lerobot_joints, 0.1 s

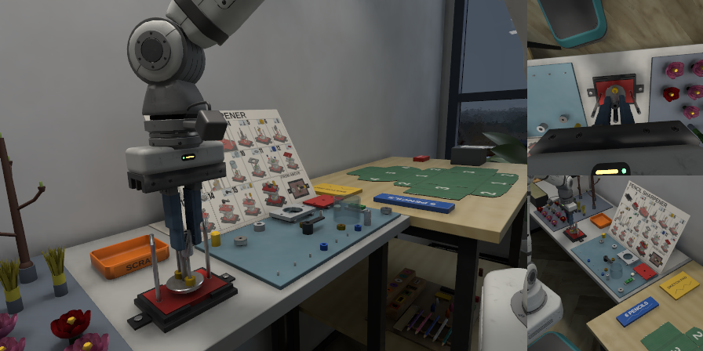R joints -26 20 110 0 50 36, 492 209 95, 1 0 -100, 18 98 0, 14. Torso joints 390. Camera 184 458 245, 57 -80 -19, -82 -58 -5
{"j1.pos": -25.9, "j2.pos": 19.6, "j3.pos": 109.8, "j4.pos": -0.3, "j5.pos": 50.4, "j6.pos": 36.2, "grip.pos": 12, "t1.pos": 389.9}

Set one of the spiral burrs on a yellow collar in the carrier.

{"j1.pos": -25.9, "j2.pos": 21.3, "j3.pos": 111.1, "j4.pos": -0.3, "j5.pos": 47.4, "j6.pos": 36.2, "grip.pos": 0, "t1.pos": 389.9}
